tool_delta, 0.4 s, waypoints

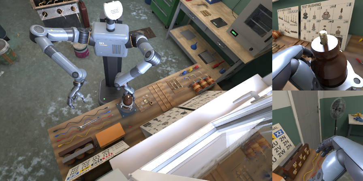R -295 1019 399, 36 76 -54, -84 1 -55, 72, tips 17 2 124, 28 91 125, 6 91 124, -13 40 66. L 79 1184 539, -9 93 -36, -99 -4 14, 60, tips 16 5 124, 28 -98 125, 6 -45 63, -14 -43 57. Base. Camera 1344, 11 88 46, 99 -12 0

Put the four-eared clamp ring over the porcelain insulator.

R500500500500500500501t500500500i500500500m500500500r500500500 L491500522500500500486t502481502i498519502m500500500r500500500 B500500500
